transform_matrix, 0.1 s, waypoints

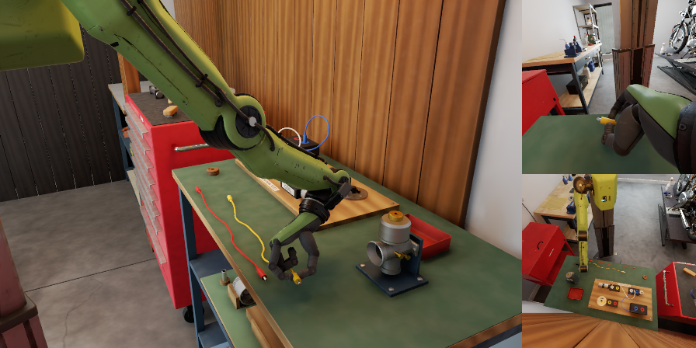R 313 -346 38, -42 -48 -77, -79 61 5, 0, tips 18 36 105, 19 59 107, 6 45 63, -10 43 55. Base. Camera -191 -719 518, 69 62 -38, 66 -75 -3
matrix: -0.443 -0.792 -0.420 0.313 -0.632 0.608 -0.481 -0.346 0.636 0.052 -0.770 0.038; gripper: 0.000; thumb: 0.018 0.036 0.105; index: 0.019 0.059 0.107; middle: 0.006 0.045 0.063; ring: -0.010 0.043 0.055
base: 0.000 0.000 0.000

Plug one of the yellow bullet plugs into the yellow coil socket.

matrix: -0.617 -0.676 -0.404 0.369 -0.409 0.713 -0.569 -0.302 0.673 -0.186 -0.716 0.061; gripper: 0.001; thumb: 0.018 0.040 0.104; index: 0.019 0.054 0.105
